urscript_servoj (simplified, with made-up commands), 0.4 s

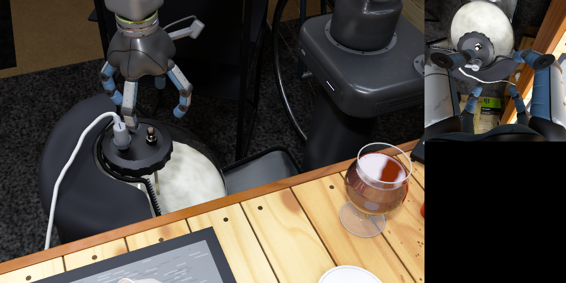R joints 9 42 46 70 152 -80 161, 567 181 954, -1 0 -100, 59 80 0, 93, tips 0 -56 147, 52 0 146, 0 52 146, -52 0 147. Camera 679 784 1517, -24 -63 -74, -94 35 1
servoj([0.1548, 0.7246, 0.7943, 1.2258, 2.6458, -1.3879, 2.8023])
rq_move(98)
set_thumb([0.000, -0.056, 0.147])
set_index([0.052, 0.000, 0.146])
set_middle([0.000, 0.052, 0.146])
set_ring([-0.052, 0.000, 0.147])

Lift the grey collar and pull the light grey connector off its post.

servoj([0.1742, 0.8360, 0.6962, 1.1272, 2.6363, -1.3470, 2.9262])
rq_move(138)
set_thumb([0.000, -0.041, 0.147])
set_index([0.041, 0.000, 0.147])
set_middle([0.000, 0.041, 0.147])
set_ring([-0.041, 0.000, 0.147])
